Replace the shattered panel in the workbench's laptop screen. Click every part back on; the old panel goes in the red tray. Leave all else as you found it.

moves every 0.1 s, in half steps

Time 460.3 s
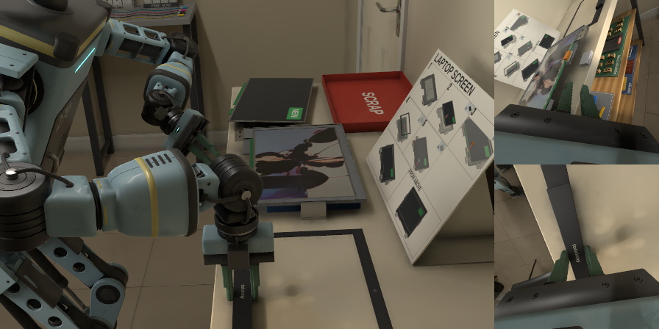C528 R491667450501600501600499499030e417606426 L475661565566539435440578485016e445628676

hold
hold
R500502500500502500510
hold
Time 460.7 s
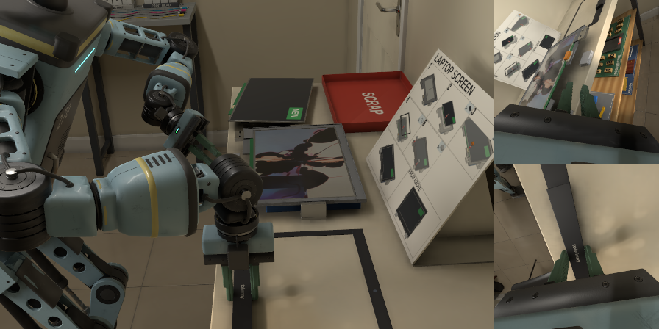C528 R491667450501600501600499498031e417606426 L475661565566538435440579485016e445628676

hold
hold
R500496504 L500500498500500498500
R501472514500506500500 L501498488501496486500e507516480
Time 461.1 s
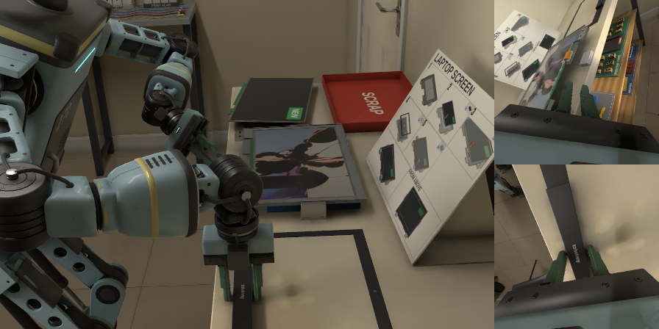C528 R491667450501600501600499498040e417606426 L475661565566538435440579485016e445628676

R502446530500514500500 L503496478502492472500e508536461
R501448548500526500500 L502494474504486468500e505548452
R500462562500534500500 L503492478504482468500e503550446
R500470568500536502500 L505490486504476470500e501548444
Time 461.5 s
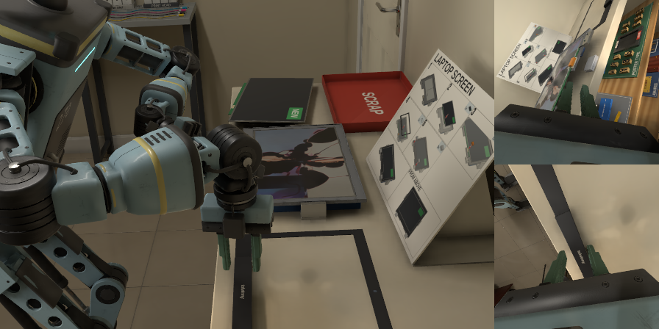C528 R491657460502600501598499480040e420604427 L476660560579523443461590483016e446637666

R500472568500536502500 L508490492502472474500e501546444
R502470568500536500500 L508490498505470478500
R500472568500536500500 L508492502507468482500
R502474570500536500500 L510492505509468485500
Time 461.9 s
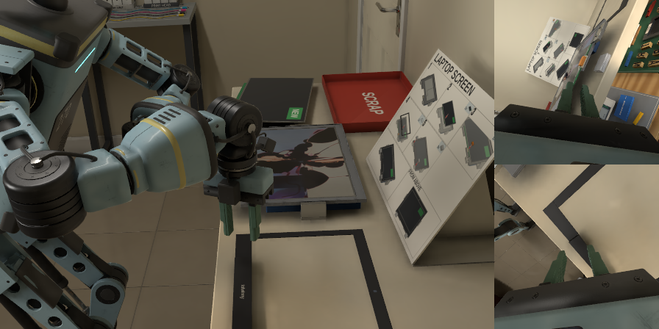C528 R491651475501600500589499455040e427604431 L478658559592510462482596480016e446646654

R502480570500536500500e540492526 L512494507511466489500
R502486572500536502500 L514496507516466493500
R502490572500536502500 L514498505520468495500e493522448
R504496574500536500500 L516496501524472497500e481530451
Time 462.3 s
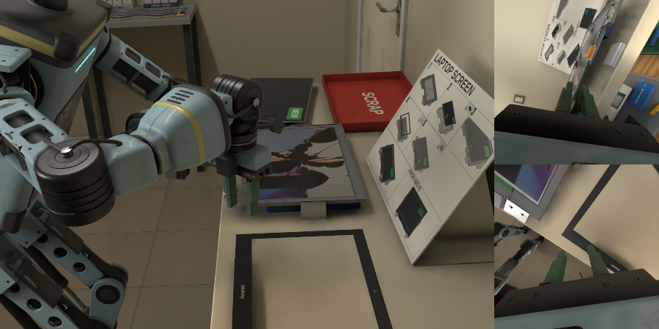C528 R492647490500600500574500432040e436603437 L481657560599506487492599489016e445652642

R504498574500536500500 L516496497524476501500e473534455
R504500574500536500500 L510498497516486501500e482522473
R504498574500536500500
R504500574500536500500
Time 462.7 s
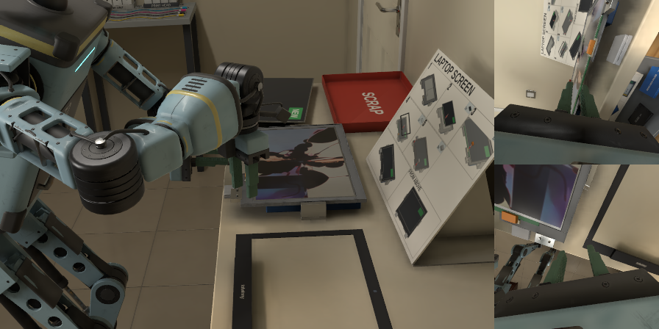C528 R493647507500600500553499415040e446604447 L483656560600507499493600500016e441656636

R504498574500536500500
R504498574500536500500
R504498574500536500500
R504500574500536500500
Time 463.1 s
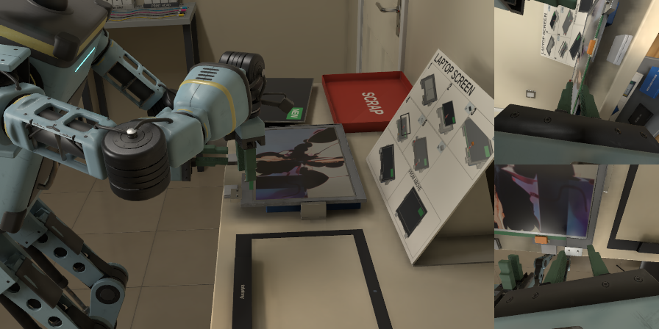C528 R494646523500600499528499404040e454606458 L483656560600507499493600500016e441656636

R504500574500536500500
R504498574500536500500
R504498568500534498500e525494557
R502500542502522498500
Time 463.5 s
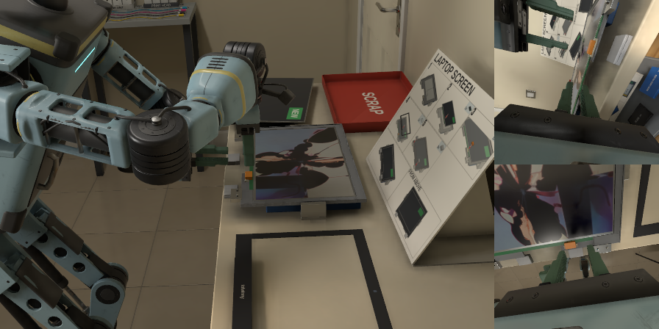C528 R495646539500600499501499400040e461606471 L483656560600507499493600500016e441656636

R501500514
hold
hold
R496532500500498500500
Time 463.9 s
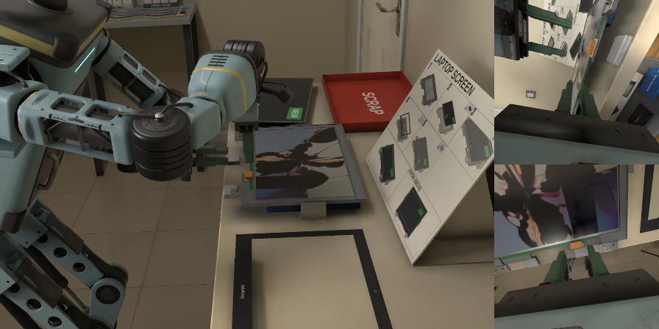C528 R495646540500600500497500400040e461606472 L483656559600507499493600500016e441656636

R492560502
R494556500
R498532500
R498516500
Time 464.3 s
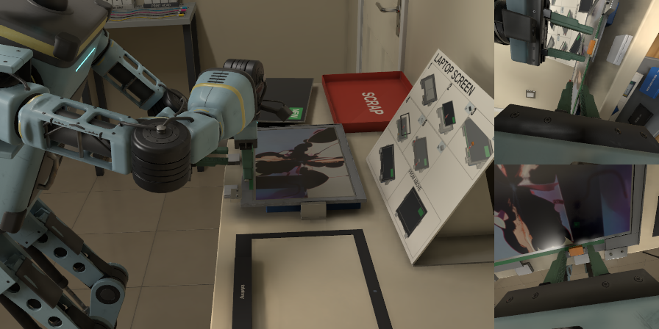C528 R494656541500600500498500400040e460611472 L483656560600507499493600500016e441656636

hold
hold
hold
R500500500500500500460
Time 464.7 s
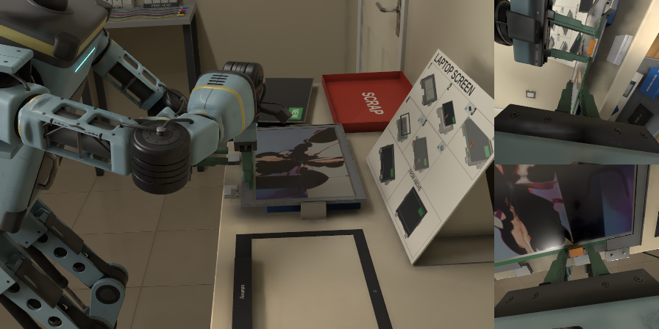C528 R494657541500600500498500400037e460612472 L483656560600507499493600500016e441656636

hold
hold
hold
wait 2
R502488500 L522512501500500494500e484514505
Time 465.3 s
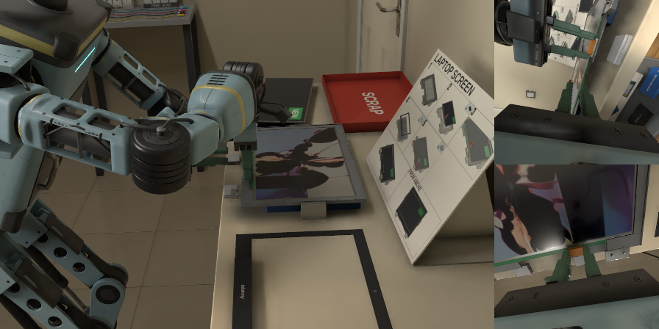C528 R494657541500600500498500400025e460612472 L483656560600507499493600500016e441656636

R502474500 L542526502499500490500e480516507
R502462498 L542526502499500490500
R502456496 L536516500500500492500
R505468486 L530512500
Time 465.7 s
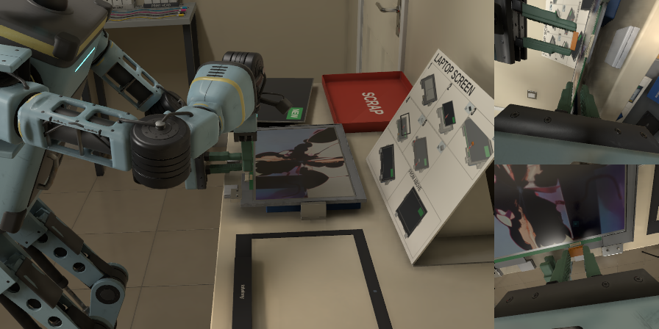C528 R494651540500600500498500400025e461609472 L491661560600500499500600499016e439658637

R514466473 L526506500
R523462455 L522502501
R531460440 L522500501
R536460432e488470465 L522498499
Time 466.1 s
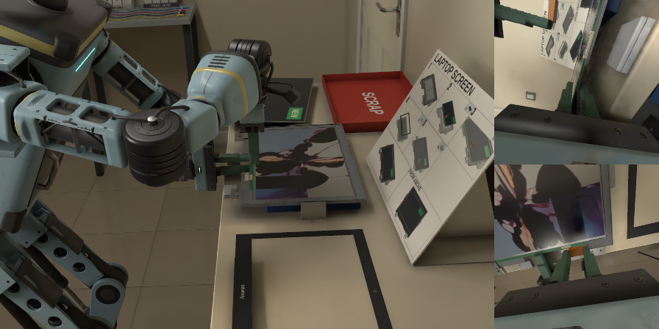C528 R499643531500600500498500400025e459605467 L497662560600500499500600499016e440657637

R534462436 L520498499
R522476459500500498500 L512500501
hold
R500498500
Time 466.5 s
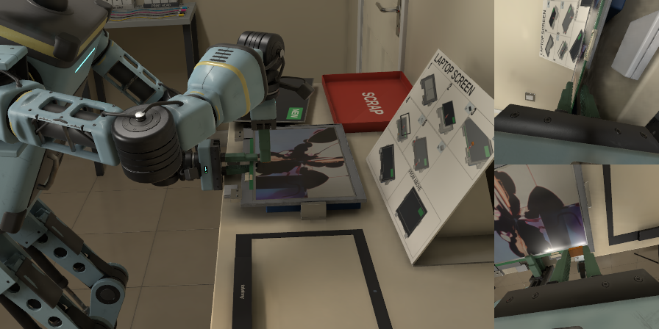C528 R503638522501600500498500400025e457601462 L500662560600500499500600499016e441656637

hold
hold
hold
L500500500500500500484
hold
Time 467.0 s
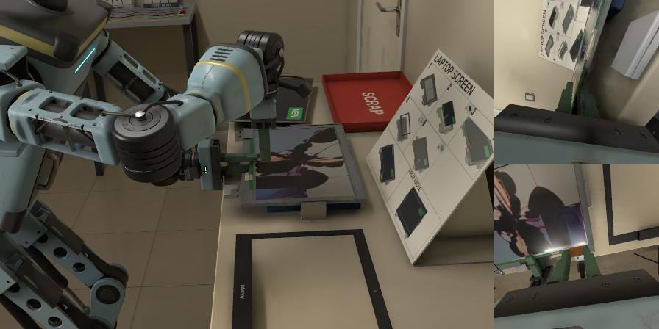C528 R503637522501600500498500400025e457601462 L499662560600500499500600499012e441656637

hold
hold
L500490500
L500472500
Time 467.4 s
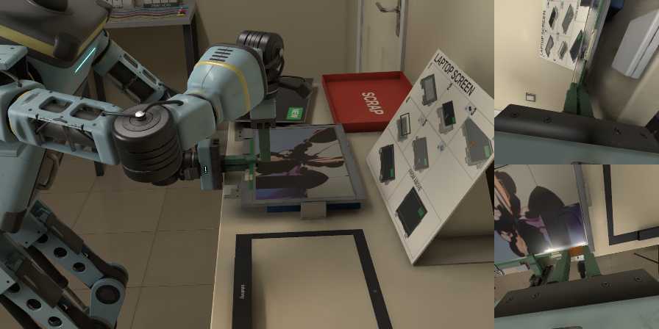C528 R503637522501600500498500400025e457601462 L499661560600500499500600500002e441656637

L500458508e512484507
L501454522e513480521
L501456546e509482546
L500462574e500482572
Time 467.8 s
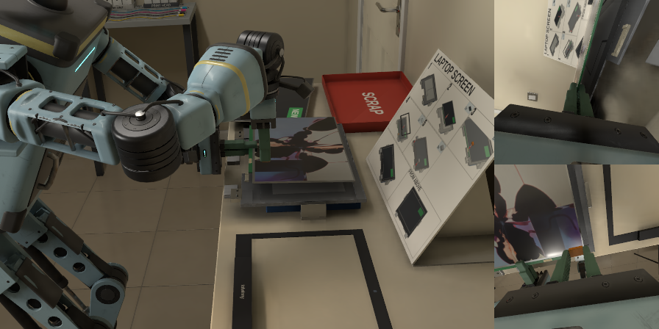C528 R503638522501600500498500400025e457601462 L500652565600502498498600499002e443653642

L503464594e491474593
L504466602e484468599
L502468604e478464599
L502470604e470460600
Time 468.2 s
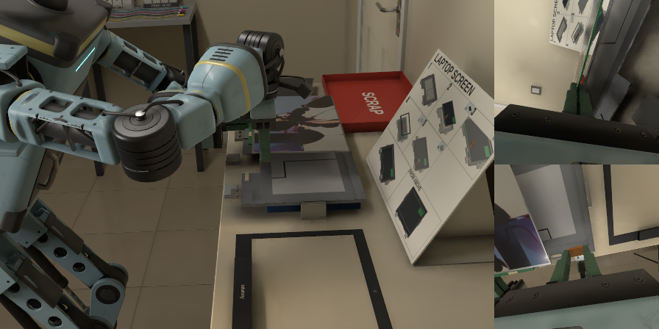C528 R503638522501600500498500400025e457601462 L500646586600502498498600499002e440646664

R500500500 L508470602e465454594
L518474597502498498500e463448588
L531480592502498500500e466446576
L547488587500498502500e470446564
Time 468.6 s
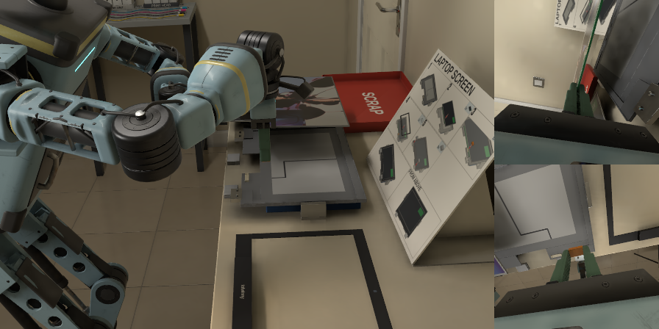C528 R503637522501600500498500400025e457601462 L504640608600503498497600500002e433634683

L563494583500498502500
L571496578500498504500
L575500576500498506500
L575500576500498506500
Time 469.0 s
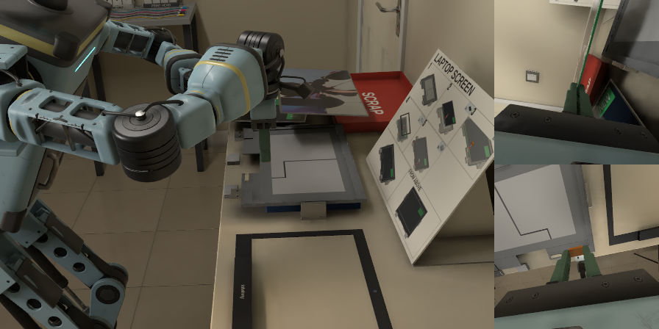C528 R503638522501600500498500400025e457601462 L517640623600508499492600499002e428625693

L575498576500498506500
L575500576502500506500e501468512
L577500576502500506500
L577500576500498508500
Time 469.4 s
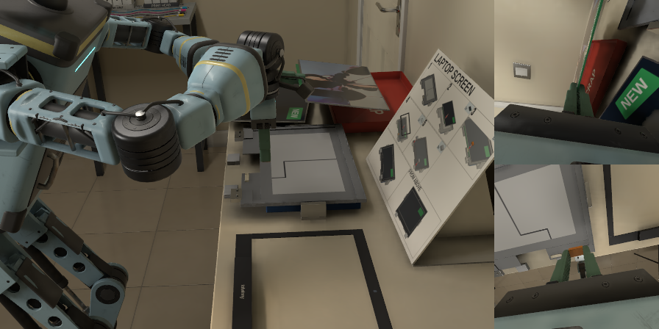C528 R503638522501600500498500400025e457601462 L536640642599515498485599500002e428618696

L574502574500498508500
L574504570500498506500
L573514558501498510500
L573526542503498512500
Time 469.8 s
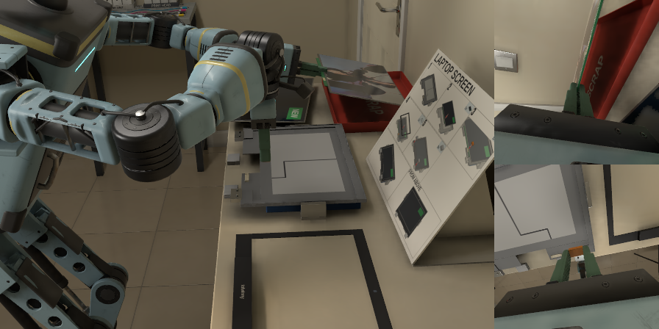C528 R503638522501600500498500400025e457601462 L552642657597524499476597499002e432614694

L570534528503500514500
L567544518501500516500
L553534509501498512500
L524516501
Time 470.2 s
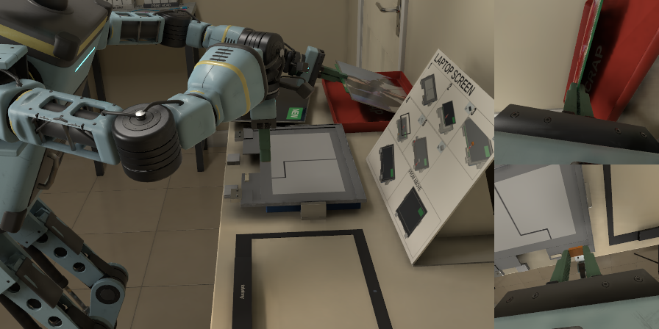C528 R503638522501600500498500400025e457601462 L566650662594535499465594500002e443612685

hold
hold
hold
L506510496499502516533
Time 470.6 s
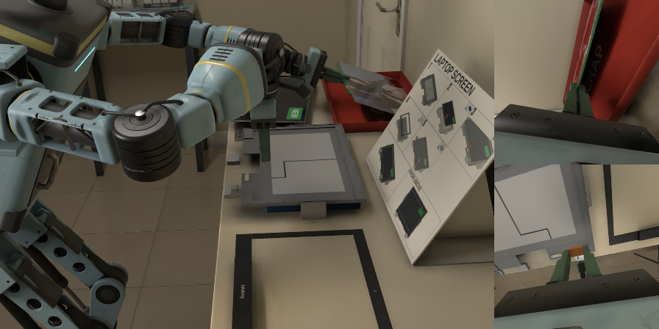C528 R503637522501600500498500400025e457601462 L566650662594535500465594500002e444612685

L510516495500502530500
L506522498500502534500
L502518502500500530500
L500520504500498530500
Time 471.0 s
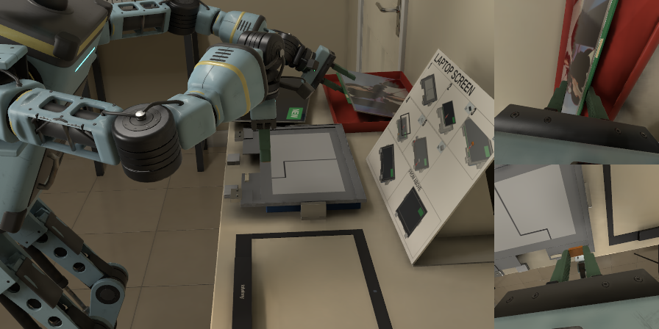C528 R503638522501600500498500400025e457601462 L568654662584555499445584501036e451599679

L496526502500498534500
L494528500500500536500
L492530498500500536500
L486518497500502532500
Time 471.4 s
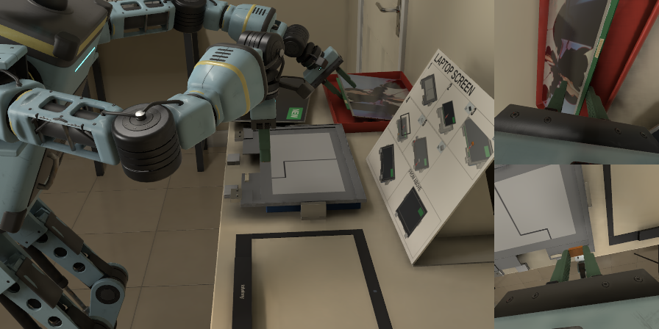C528 R503638522501600500498500400025e457601462 L567660662567574500426567500036e457597671

L478496497499502524500
L468470502
L454452507500500498500
L441448511501500488500
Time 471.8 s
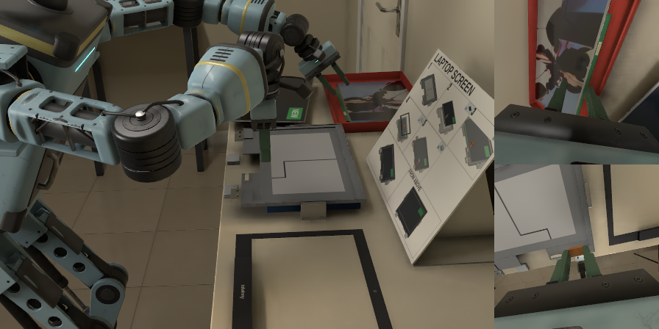C528 R503638522501600500498500400025e457601462 L560655663560580499420560501035e454592676

L431448518501500478500
L425454520498500474500
L421460523496502472500
L419468525496504470500
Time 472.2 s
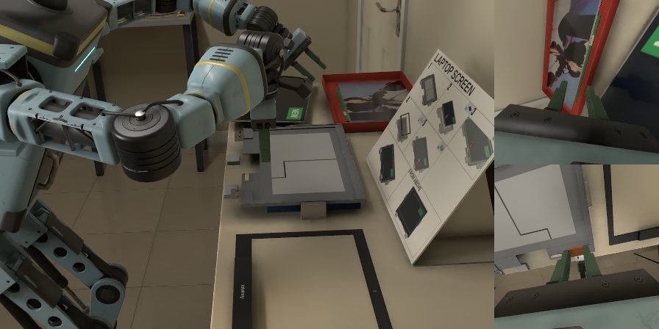C528 R503638522501600500498500400025e457601462 L544645667573568499432573501035e435587695

L418478529498508468500
L416486531498510466500
L416490535496510466500
L422492533496508468500
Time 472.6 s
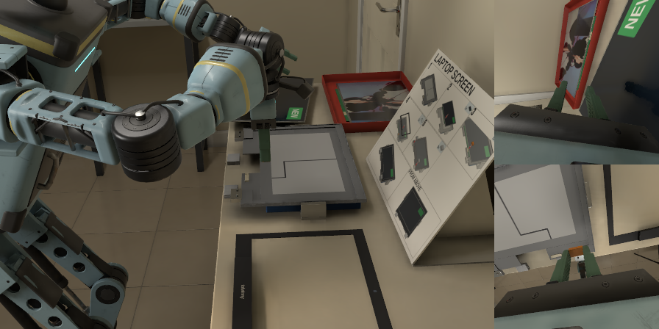C528 R503638522501600500498500400025e457601462 L525641674588548493452588502035e409595708

L437494524498506474500
L451496519499506480500
L457494519499506482500
L457496519499506484500
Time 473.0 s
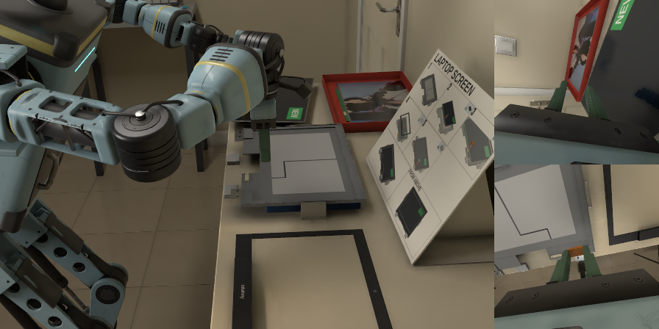C528 R503638522501600500498500400025e457601462 L513640679594532488468595503035e394597711

L459496516499504484500
L461496516499504484500
L461494516499504484500
Re500502500 L465494514499504486500e454514499
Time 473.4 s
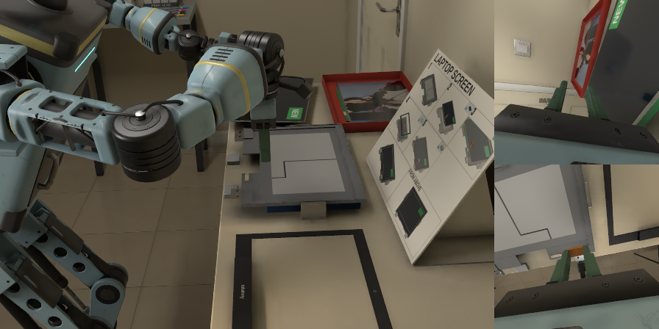C528 R503638522501600500498500400025e457601462 L504639683597521485479598503035e383597711

L478496507500504492500
L492498502500502496500
L500500500
hold
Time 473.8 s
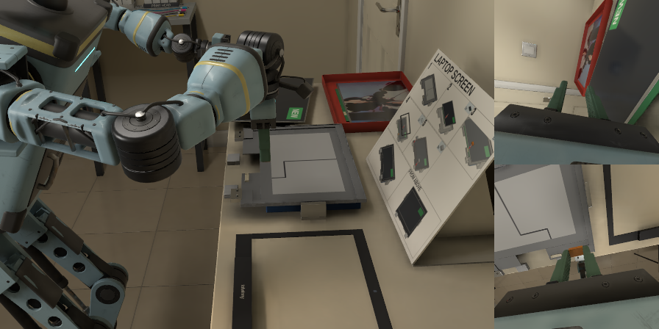C528 R503638522501600500498500400025e457601462 L501638684597517484483599503035e379599711

L496504498500500500480
L473524486500500496500
L446544473498500492500e482500499
L434552468497500488500e488492501
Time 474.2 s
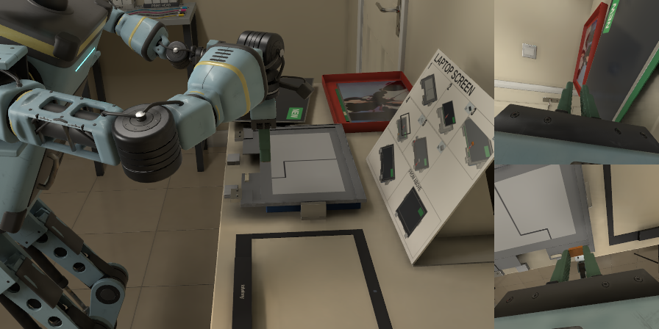C528 R503638522501600500498500400025e457601462 L495643681598514484486599502015e377599711

L436552466497500488500e506490502
L448554467497500488500e526492504
L458558474497500488500e548502505
L473562478497500488500e566514502
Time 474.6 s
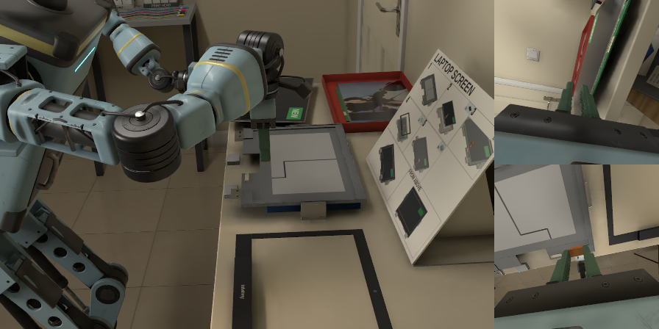C528 R503637522501600500498500400025e457601462 L483655674598505483495600500015e382598711

L487560481497500490500e568526498
L495536488500500494500
hold
hold
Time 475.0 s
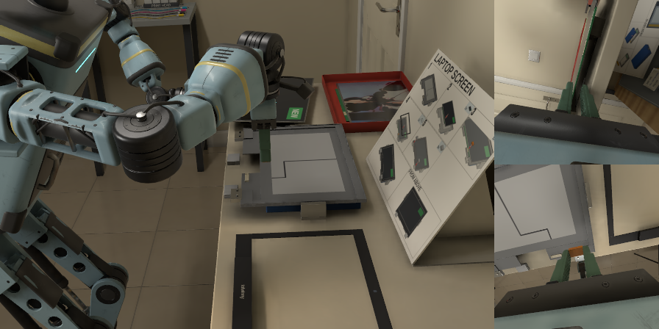C528 R503638522501600500498500400025e457601462 L481663672599500483500600500015e392602711

L500500500
L504500500
L518498497
L532496494
